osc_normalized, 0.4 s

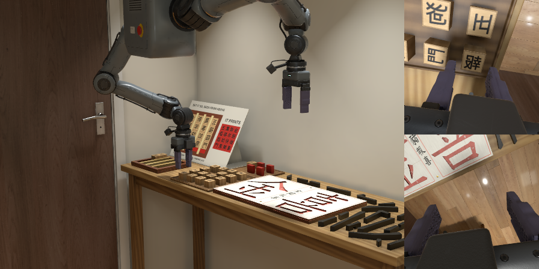R 325 -399 382, 0 0 -100, 0 -100 0, 94. L 175 232 66, -1 0 -100, -97 -24 1, 44. Base. Camera -797 -2146 692, 40 90 -19, 91 -41 -2

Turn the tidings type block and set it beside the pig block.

[0.000, 0.000, 0.000, 0.000, 0.000, 0.000, -1.00, 0.002, -0.019, -0.033, 0.003, -0.013, -0.011, 0.06, 0.000, 0.000, 0.000]
